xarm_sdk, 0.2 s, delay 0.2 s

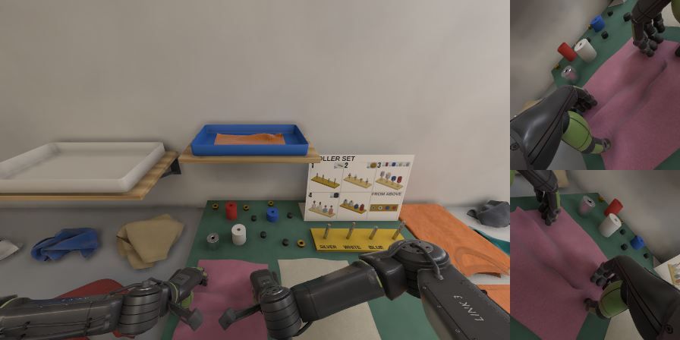R 357 -10 15, 1 0 -100, 98 22 1, 32, tips 15 24 124, 21 70 125, 4 71 125, -13 66 122, -27 68 109. L 362 176 16, 2 0 -100, -96 27 -2, 68, tips 15 -5 124, 21 -88 126, 4 -88 125, -12 -89 121, -28 -90 109. Base. Head 0 32. Camera 110 1 612, 85 0 -52, 0 -100 0
right.set_servo_cartesian([356.8, -9.6, 15.3, 179.6, 0.1, 102.5])
right.set_gripper_position(282)
right.move_thumb(15.3, 23.7, 124.1)
right.move_index(20.8, 70.2, 125.4)
right.move_middle(4.3, 70.8, 125.2)
right.move_ring(-12.6, 66.4, 121.7)
right.move_little(-27.1, 68.3, 109.4)
left.set_servo_cartesian([361.7, 175.9, 15.5, -178.7, 0.1, -105.6])
left.set_gripper_position(600)
left.move_thumb(15.0, -5.5, 124.5)
left.move_index(20.9, -88.1, 125.6)
left.move_middle(3.7, -88.3, 125.5)
left.move_ring(-12.4, -88.6, 121.5)
left.move_little(-27.5, -90.5, 108.5)
base.move(0.0, 0.0, 0.0)
head.move(0.1, 31.5)

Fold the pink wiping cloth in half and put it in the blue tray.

right.set_servo_cartesian([357.4, -9.3, 13.0, 179.5, 0.2, 102.5])
right.set_gripper_position(333)
right.move_thumb(15.1, 19.8, 124.8)
right.move_index(20.8, 71.7, 125.4)
right.move_middle(4.3, 72.3, 125.2)
right.move_ring(-12.6, 72.6, 121.7)
right.move_little(-27.1, 74.5, 109.4)
left.set_servo_cartesian([361.8, 176.2, 14.3, -178.6, 0.1, -105.7])
left.set_gripper_position(591)
left.move_thumb(13.9, -7.3, 124.6)
left.move_index(20.8, -87.8, 125.4)
left.move_middle(3.8, -88.4, 125.5)
left.move_little(-27.4, -90.5, 108.5)
head.move(0.3, 31.6)
